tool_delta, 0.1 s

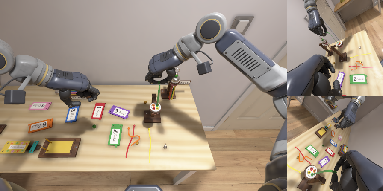R 55 349 358, 0 99 14, -100 0 -1, 1, tips 17 35 106, 19 56 107, 7 45 65, -10 41 58, -22 41 52. L -196 358 271, 0 100 0, -90 0 -43, 11, tips 17 -29 106, 18 -65 108, 6 -43 75, -10 -40 66, -22 -39 59. Base. Head 0 49. Camera 654, 0 76 65, 100 0 0

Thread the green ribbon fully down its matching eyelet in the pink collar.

R506499524500481500499t500504499i501497499r500500500l501500500 L500500500500500500501t500500500i500500500m500500500r500499499l500500501 B500500500
